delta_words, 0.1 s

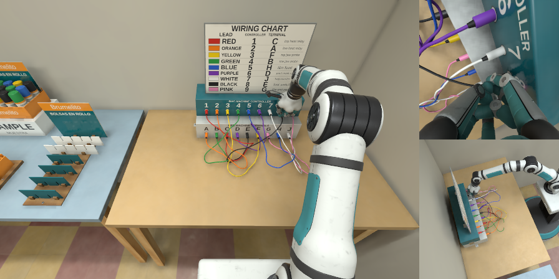R 348 577 737, 1 96 28, 96 -8 26, 15, tips 0 25 105, 7 -6 145, 3 10 144, 5 -11 125, 24 10 79. Base. Head 0 45. Camera 1557, 0 71 71, 100 0 0

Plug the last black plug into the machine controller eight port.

R up 1 away 3 tipaway 0 open 15t500503493i517506506m514502504r508494488l498497513 B500500500
